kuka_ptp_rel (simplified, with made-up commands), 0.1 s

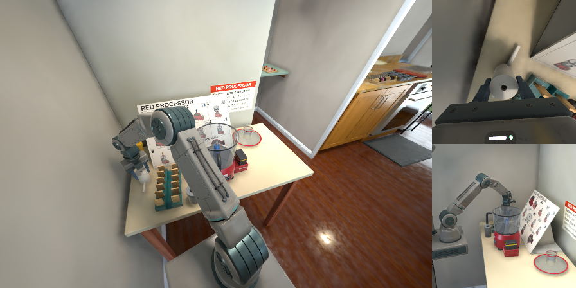R joints -7 45 24 85 -20 55 19, 599 229 63, 0 0 -100, 31 -95 0, 54. Torso joints 553. Base. Camera -1 110 683, 66 -36 -66, -48 -88 0

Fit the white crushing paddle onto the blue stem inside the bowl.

PTP_REL {A1 0.34, A2 -1.83, A3 -0.12, A4 -0.64, A5 1.50, A6 1.89, A7 1.60}
GRIP(45.9)
